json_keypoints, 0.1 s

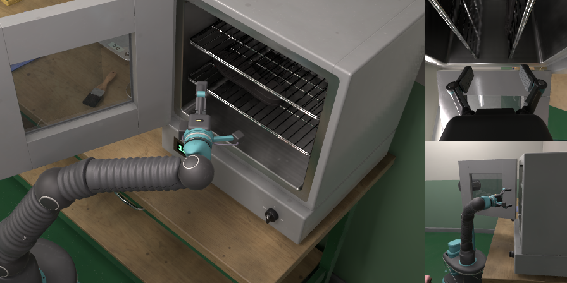R 607 31 1154, 18 98 3, 2 3 -100, 90. Camera 405 -1101 2202, 14 68 -72, 99 -14 6
{"arm": {"points": [585.7, -87.3, 1150.4, 606.0, 29.0, 1209.5, 608.3, 32.4, 1099.4]}}

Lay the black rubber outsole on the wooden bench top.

{"arm": {"points": [589.2, -79.8, 1174.1, 618.4, 39.6, 1222.4, 617.2, 33.5, 1112.4]}}
